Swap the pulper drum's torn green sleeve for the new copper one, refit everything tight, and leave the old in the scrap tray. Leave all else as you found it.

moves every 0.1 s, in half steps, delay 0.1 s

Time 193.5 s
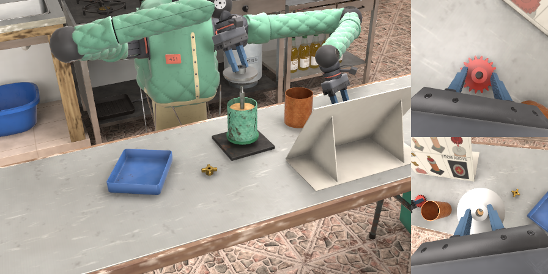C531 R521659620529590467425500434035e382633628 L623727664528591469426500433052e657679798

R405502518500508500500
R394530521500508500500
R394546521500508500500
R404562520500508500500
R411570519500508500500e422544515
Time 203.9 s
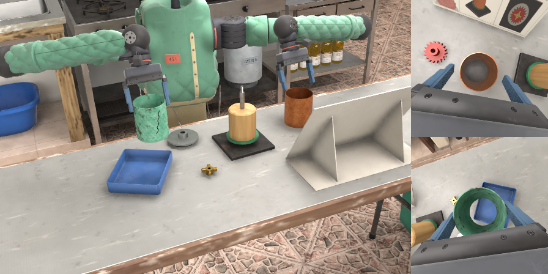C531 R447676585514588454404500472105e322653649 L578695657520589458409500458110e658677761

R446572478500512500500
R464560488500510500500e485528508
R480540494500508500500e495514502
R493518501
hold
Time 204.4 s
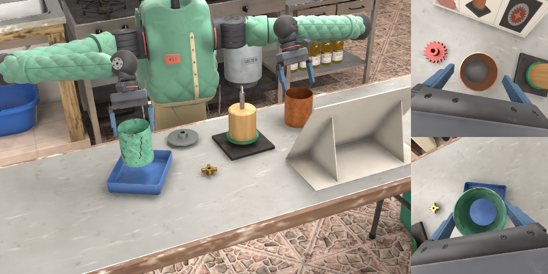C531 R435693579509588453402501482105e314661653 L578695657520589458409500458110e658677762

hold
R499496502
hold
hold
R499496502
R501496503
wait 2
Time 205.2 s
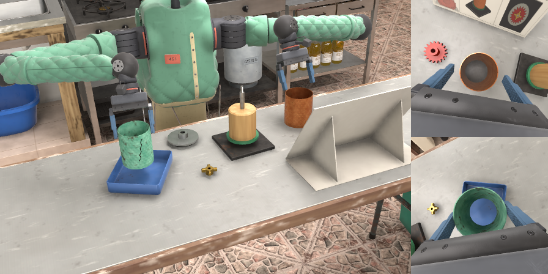C531 R435694579509588453402500482105e314661653 L578695657520589458409500458110e658677762

hold
R499518502
R499540502
R497548501
R497538501
R498530504
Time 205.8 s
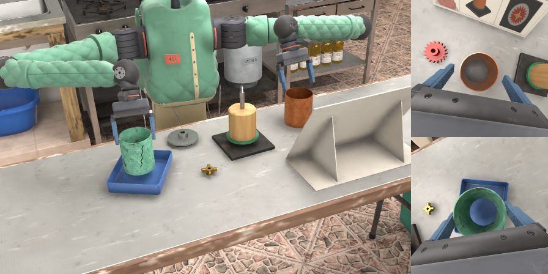C531 R435701579509588453402500482105e314665653 L578695657520589458409500458110e658677762

R498522504
R496510503
hold
R497500501500500500500
hold
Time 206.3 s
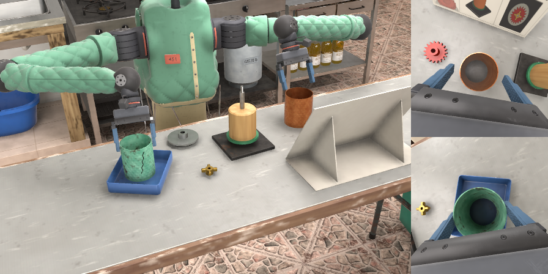C531 R435706579509587452402500482105e314667653 L578695657520589458409500458110e658677762

R499500502500500500514 L498500499
L500514491
L501530485500502500500
L501538489
L499538497
L499534502
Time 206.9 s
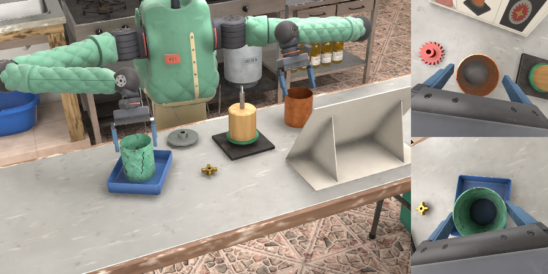C531 R435707579509587452402500482110e314667653 L578701654519589458409500458110e658678761

L499528502
R497498501 L499518502
hold
hold
L496496503500500500460
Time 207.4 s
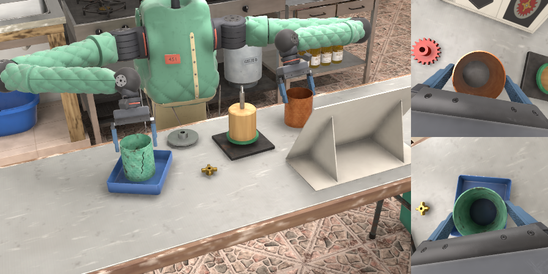C531 R435707579509587452402500482110e314667653 L578707654519589458409500458110e658680763

L496496503500500500460
L499496502500500500460
hold
hold
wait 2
L497498501500500500490
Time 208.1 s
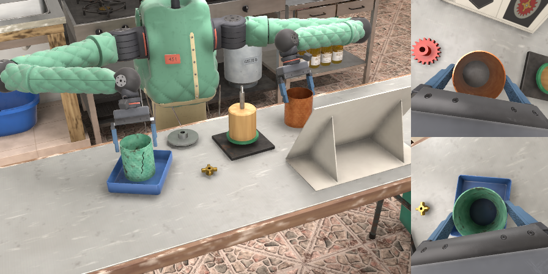C531 R435707579509587452402500482110e314667653 L579707654519589458409500458104e658680763

L497498501500500500490
L497498501500500500490
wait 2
R499474502e506486497 L499470502e502490488
R499452502 L497440501e499484481
R499434502 L490408497500506500500e496476469
R498436504500500500460 L483396493500510500500e494474456
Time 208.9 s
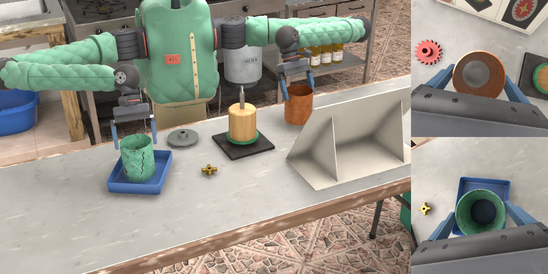C531 R435703579509587452402500482110e314664653 L578702654519589459409500459104e658678762

R505444516500498500500 L472388485498514499500e492474442
R516458533502494501500 L462394478498514499500e488470428
R534474561502490501500 L452400470500514500500e484468415
R548484581502488501500 L448402466500512500500
R554496596504488502500 L442408465498512499500
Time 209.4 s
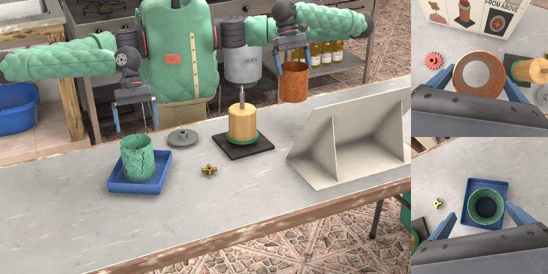C531 R439691586510588453402500478109e315659653 L571676650514589457405500469104e655670747

R553506598504488500500 L438412463498514499500
R553516598504486500500 L435416461498514499500
R553522598504486500500e534496475 L430420457500514500500e457456405
R554530596504486502500e537496472 L425424454500512500500e454440415
R552536590504486502500e541502469 L425430454500512500500e454432428
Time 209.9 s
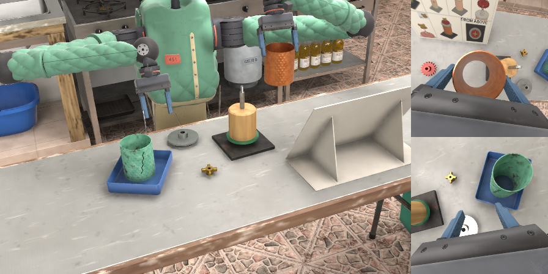C531 R454693610514589457406500467070e321657648 L555655639509589455402500481104e646660723

R550548590506486501500e543514466 L420434451497514501500e447440425
R542556579504486500500e540522467 L418444450497514501500e443458420
R535568563504488500500e533532472 L413458446498512499500e440472412
R525572547504488500500e525538477 L412476447500512500500e440480417
R512558524502492501500 L427504457500512500500
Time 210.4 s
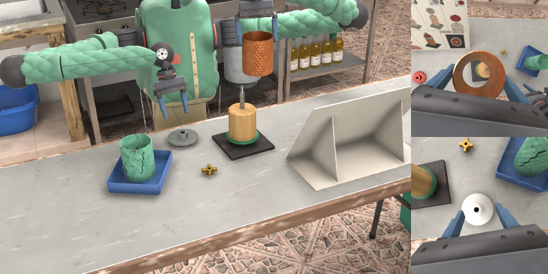C531 R466707631518591462410500456070e331660641 L535640626504589455400500492104e632645704

R506540514502494501500 L448526470497510501500
R503518508 L472536485497508501500
L490530497
L498516504500502500500
R499498502
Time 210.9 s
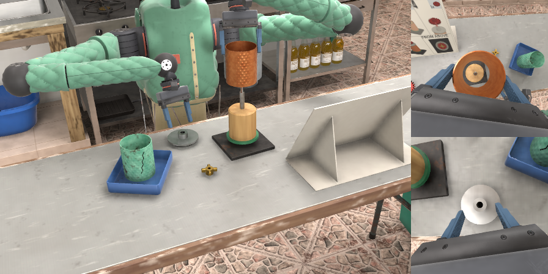C531 R468717634519591464412500452070e333664639 L523646618500589454400500500104e626646695

L499498502
hold
hold
hold
hold
L502494505
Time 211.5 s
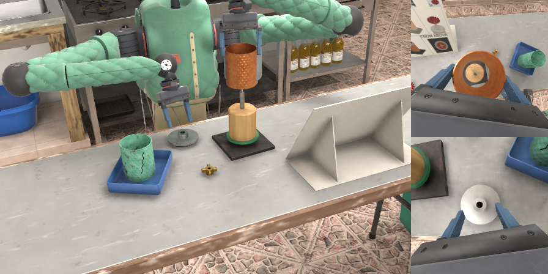C531 R468717634519591464412500452070e333665639 L523647618500589454400500500104e626647695

hold
hold
L499496502
hold
L499510502
L499536502
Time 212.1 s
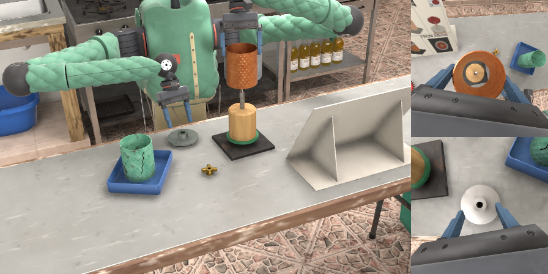C531 R468717634519591464412500452070e333665639 L523647619500589454400500500104e626647695

L501562503
L501580503
L501578503e512546502
L499566502e510536503
L498546504e506526501
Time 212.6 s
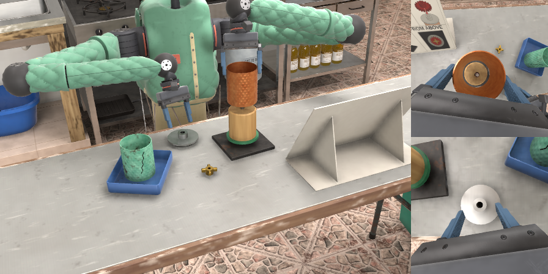C531 R468717634519591464412500452070e333665639 L523665618500589454400500500104e629655696

L498532504
L498522504
L499522502
L499532502
L501550503
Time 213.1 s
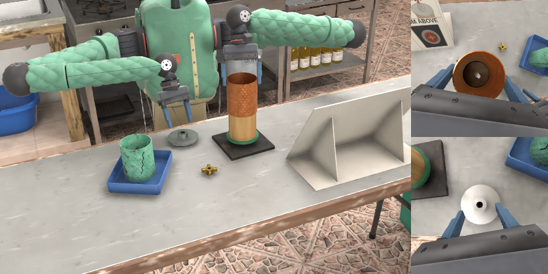C531 R468717634519591464412500452070e333665639 L523674618500589454400500500104e631660697

L501562503
L501566503
L499562502
L499554502e505526503
L499542502e505520503
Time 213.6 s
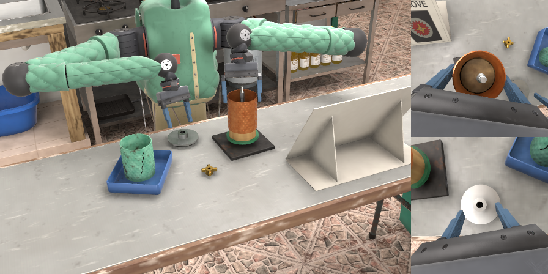C531 R468717634519591464412500452070e333665639 L523691618500589454400500500104e633668698

L498530504
L498518504
L499506502
hold
hold
R505510491498500499480 L499498502500500500514
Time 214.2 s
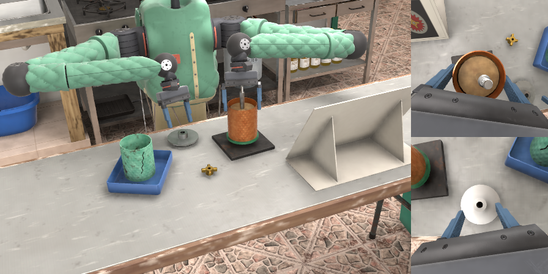C531 R468717634519591464412500452070e333665639 L523697618500589454400500500104e633671698

R509522482
R509528482
R506526489
R502524496
R500522500
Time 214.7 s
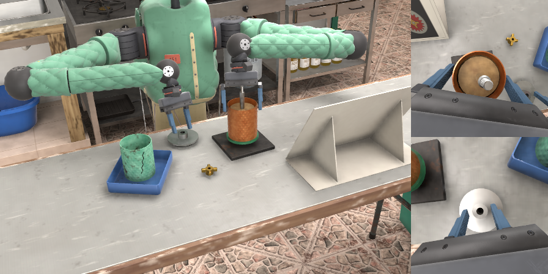C531 R470722630519591464412500452050e334668638 L523697618500589454400500500110e633671698

R499512502e501510498
Re503502499
hold
R499496502500500500460
R499496502500500500460
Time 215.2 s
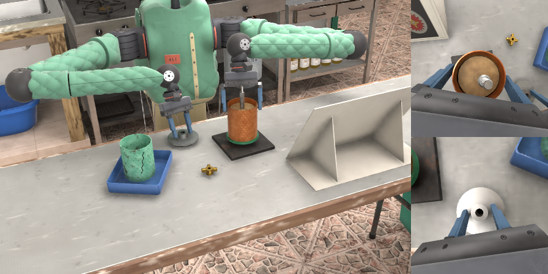C531 R470726630519591464412500452050e334669638 L523697618500589454400500500110e633672698

R499498502500500500460
R499498502500500500460
R499498502500500500490
R499498502500500500490
R499498502500500500490
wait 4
R502472501 L499474502
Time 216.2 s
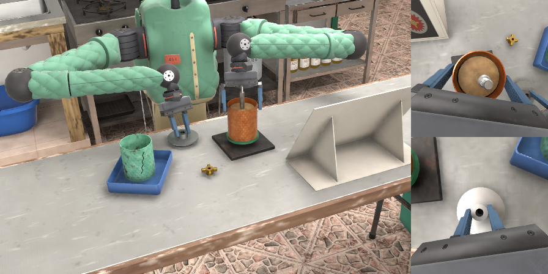C531 R469725630519591464412500452035e334669638 L523697618500589454400500500110e633671698

R502444501 L499452502
R504410502498496499500e500458504 L498434504
R505394503500492500500e499450506 L500432504500500500460
R513382500500492500500e510444503 L506418505500496500460
R519384499500492500500e516450499 L516410508500490500460
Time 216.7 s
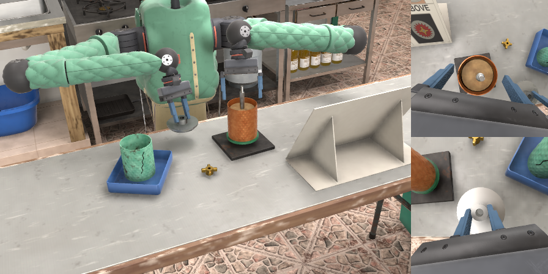C531 R470707630521591465414500449035e334661639 L523684619500589454400500500110e632666698

R530386495498492499500e528450494 L536408517500486500460
R536392496498492499500e536452492 L558420528502484501475
R548394496500492500500e548452487 L581442540502482501500
R556398493500492500500e558456483 L597466548500482500500
R566406490498494499500e569458480 L601490549500482500500
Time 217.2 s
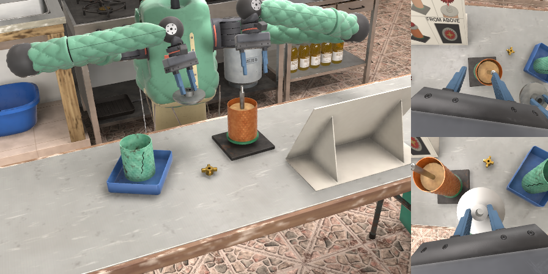C531 R480680628523591467418500443035e342647638 L537666625506589455401499486057e636657705

R575416487498494499500e577462477 L601504549502482501500
R583426485498492499500e587466476 L599516548503484499500
R590438484500492500500e594472475 L597524548501484498500
R599454484498492499500e601478476 L597532548500482500500
R601470483498492499500e602486477 L595536547502482501500
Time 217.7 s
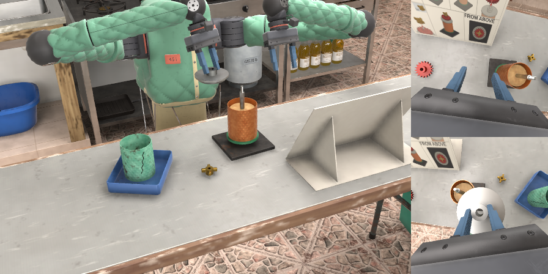C531 R501661624525592468421500438035e362635632 L564669637512590457404499471057e649662730

R597492483498492499500e595500478 L591540546503482499500
R585512484499494497500e584512478 L588542544501484498500
R558528488499494497500e559522481 L587548545501484498500
R528530494 L585550545502484501500
R504518500 L583554544502482501500
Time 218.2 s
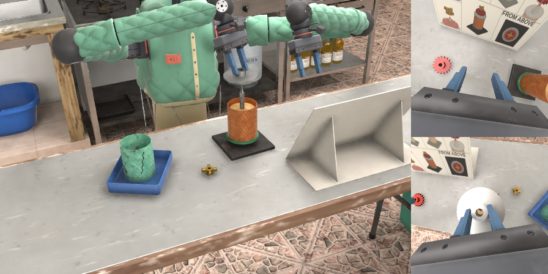C531 R523663620527591469425500433035e383634628 L588682648518590461410500457057e657670756

R496504503 L583556544500482500500
R496496503500500500500 L581560543501482498500
L581564540503484499500
L577570538502484501500
L574574536500482500500
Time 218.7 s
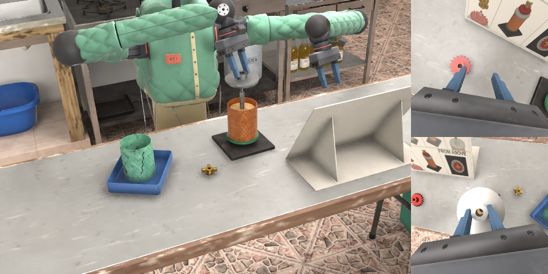C531 R524665620527591469426500433035e384635627 L610698658523591465417500444057e658676781

L558574531500484500500
L548572525501486498500
L529558518501490498500
L513540509500492500500
L502520505
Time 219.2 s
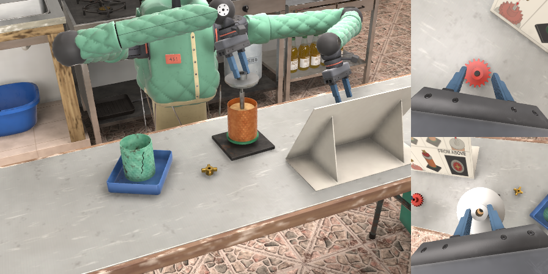C531 R523666620527591469426500433035e384635627 L623716664528591469425500434057e657678796

L499504502
hold
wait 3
L496496500
R496494503
hold
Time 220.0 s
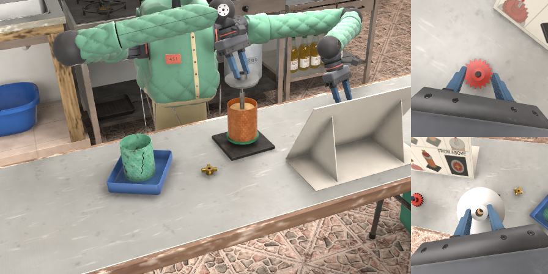C531 R523666620527591469426500433035e384635627 L623718664528591469425500433057e657678797

hold
hold
R497508501
R497520501
R497530501 L497496501
R496532503
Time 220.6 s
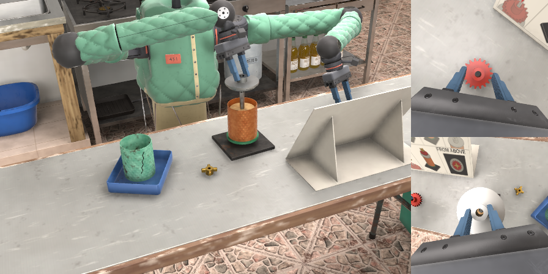C531 R523669620527591469426500433035e384637626 L623718664528591469425500433057e657679797

R496530503
R496528503
R496530503
R498538504
R499542502
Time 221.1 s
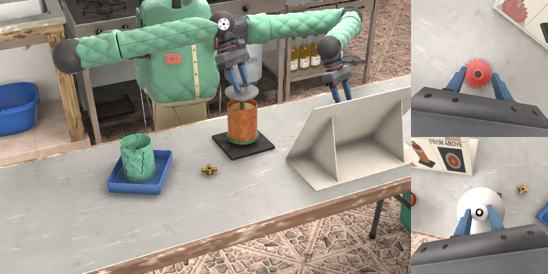C531 R523678620527591469426500433035e383641625 L623718664528591469425500433057e657679797

R497540501
R496532503
R496524503e505514496
R498510504
hold
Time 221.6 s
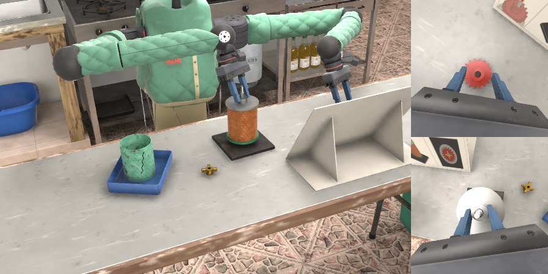C531 R523687620527591469426500433035e383646624 L623718664528591469425500433057e657679797

hold
R497498501500500500519 L497510501500500500490
L497524501
L499530502
L499526502
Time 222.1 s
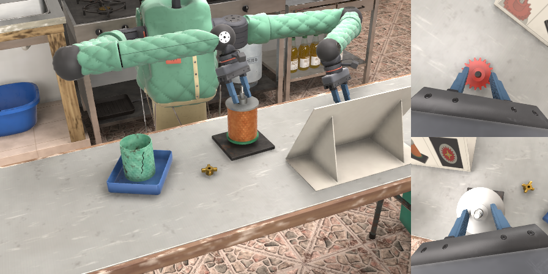C531 R523688620527591469426500433054e383646624 L623722664528591469425500433047e657679797

L497522501
L497520501
hold
L498502504
hold
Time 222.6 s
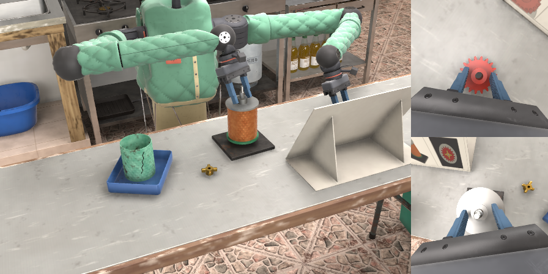C531 R523688619527591469426500433054e383646624 L623727664528591469425500433047e657679797

L497496501501500498460
L497496501501500498460
L497496501500500500460
L499496502500500500460
L499496502498500499490
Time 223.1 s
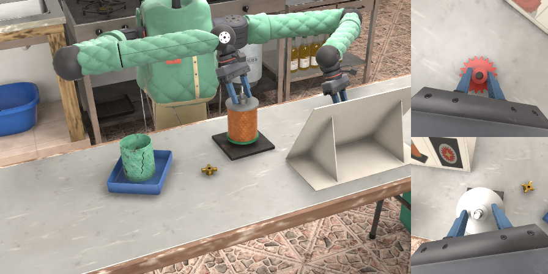C531 R523688619527591469426500433054e383646624 L623727664528591469425500433033e657679797

L497496501498500499490
L497496501500500500490
hold
hold
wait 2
R496474503 L497470501
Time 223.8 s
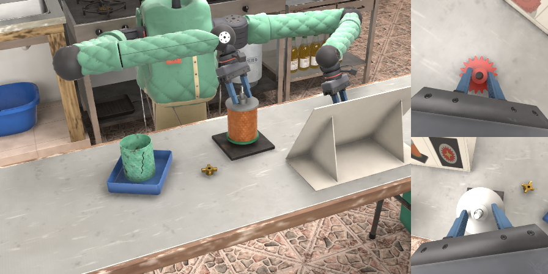C531 R523688620527591469426500433054e383646624 L623727664528591469425500433033e657679797

R496450503500500500516 L494442499500502500500
R497428501502498501500 L475416491500508500500
R494420499504498505500 L455402483498514499500
R482418482505498507500 L438402472498518499500
R472422467507498508500 L427410466500518500500
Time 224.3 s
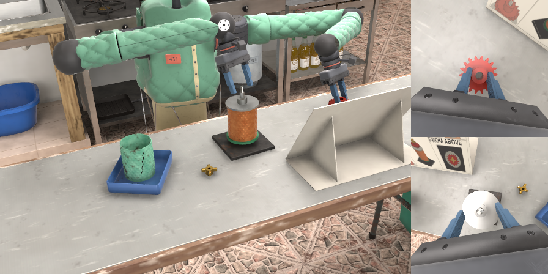C531 R523676619526592471426500433070e383641625 L619713662526591468422500438033e658678793

R459448445510496507500e503492504 L420418463500518500500e506486411
R449480428509496509500e481506501 L414420462500518500500
R443516423509496509500 L410418460498520499500
R442536422509498509500 L406422460498520499500
R444558426509496509500 L408432461500518500500
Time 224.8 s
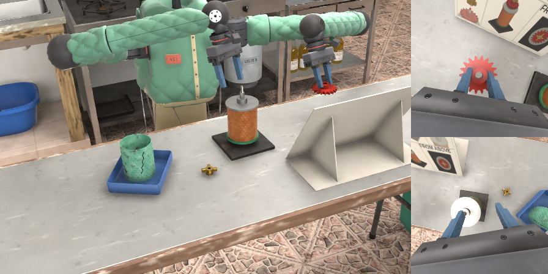C531 R513666605520596479428499430070e378639627 L599693653521591464413500451033e658675771

R450568431509496509500 L406434460500518500500
R456576438509496509500 L408436461500518500500
R459582445510498512500 L406438460500518500500e477468393
R461588450510496512500 L404440459500518500500e471464392
R464590456509496509500 L401440457498518499500e466466392
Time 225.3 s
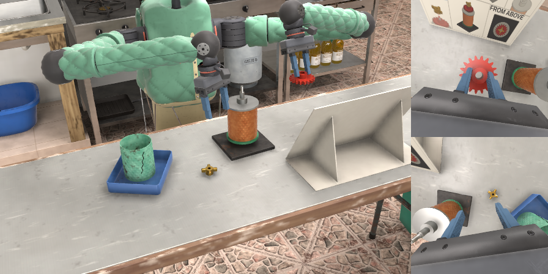C531 R501683588513598487431500428070e373650625 L578679643515591462407500464033e654668744

R468598463509496509500 L398444458497518501500e458470390
R473598470509496509500 L398450458500518500500e456472394
R482592482509496509500 L401454457500518500500e452472398
R488580489505498507500 L399458456498518499500e450476402
R493560496503498506500 L394464456497518501500e440478399
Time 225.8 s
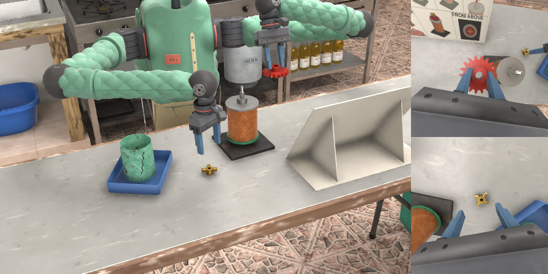C531 R493710578503600498433501426070e372662623 L550665631508591460402500481033e643658718

R494536499503500504500 L396476457500518500500e441484406
R498514504 L405496461500518500500e446496418
R498502504500500500500 L420516467498516499500e457508435
L451528481497510501500e477516463
R499496502 L476530494499506502500
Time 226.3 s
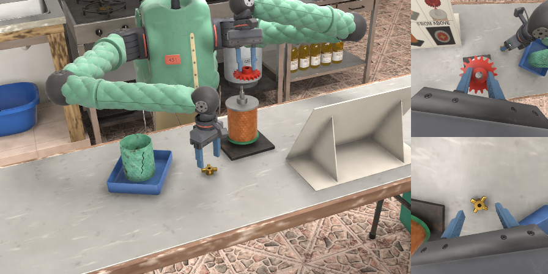C531 R492720577500600500434500425070e374666622 L526663620502591459400501497033e630654697

L493520501500504500500
L499504502500502500500
hold
hold
L496506503
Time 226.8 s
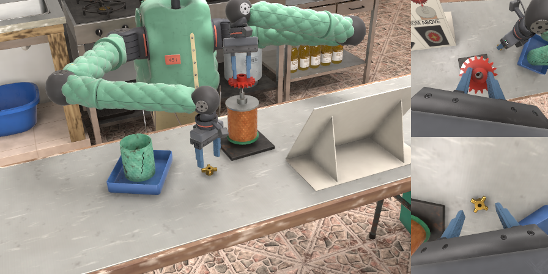C531 R492720577500600500434500425070e374666622 L523667619500591459400500500033e629656695

L498516504
L498526504
L498528504
L496528503
L496522503
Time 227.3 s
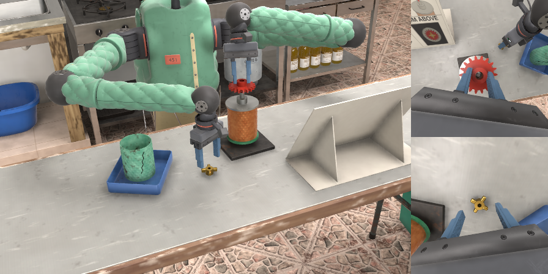C531 R492720577500600500434500425070e374666622 L523673619500591459400500500033e630659696

L496520503
L496520503
L497520501
L497516501
L497506501
